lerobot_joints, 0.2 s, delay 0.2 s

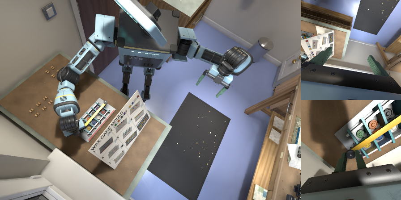R joints 81 39 -45 71 -120 104 166, 588 -367 925, 0 1 -100, -55 84 1, 27. L joints 126 62 -54 109 -72 116 -156, 402 325 1279, 29 -17 -94, 51 86 0, 110. Torso joints 454. Base. Camera 799 -103 1974, -40 16 -90, -1 98 18
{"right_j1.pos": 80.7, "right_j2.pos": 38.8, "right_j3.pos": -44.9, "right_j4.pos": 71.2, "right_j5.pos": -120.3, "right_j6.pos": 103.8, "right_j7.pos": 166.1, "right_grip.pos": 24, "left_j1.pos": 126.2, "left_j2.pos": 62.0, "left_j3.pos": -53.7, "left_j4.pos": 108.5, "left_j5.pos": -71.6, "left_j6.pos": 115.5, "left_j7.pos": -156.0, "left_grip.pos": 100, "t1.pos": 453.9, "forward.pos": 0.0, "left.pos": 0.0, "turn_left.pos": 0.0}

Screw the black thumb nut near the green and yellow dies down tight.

{"right_j1.pos": 80.7, "right_j2.pos": 38.7, "right_j3.pos": -44.9, "right_j4.pos": 71.2, "right_j5.pos": -120.3, "right_j6.pos": 103.8, "right_j7.pos": 166.8, "right_grip.pos": 33, "left_j1.pos": 126.2, "left_j2.pos": 62.0, "left_j3.pos": -53.7, "left_j4.pos": 108.5, "left_j5.pos": -71.6, "left_j6.pos": 115.5, "left_j7.pos": -156.0, "left_grip.pos": 100, "t1.pos": 453.8, "forward.pos": -0.1, "left.pos": 0.0, "turn_left.pos": 0.0}
